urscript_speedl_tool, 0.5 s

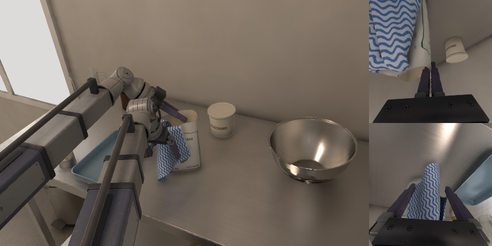R -140 731 899, 11 93 36, -96 0 28, 80. L -73 675 1011, 72 69 5, -6 0 100, 3. Camera 1746, -6 57 82, 99 10 0

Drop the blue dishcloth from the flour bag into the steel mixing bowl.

speedl(in_tool([0.001, 0.000, -0.001, 0.00, 0.00, 0.00]), a=5) # right
rq_move(215) # right
speedl(in_tool([0.000, 0.000, 0.000, 0.00, 0.00, 0.00]), a=5) # left
rq_move(236) # left
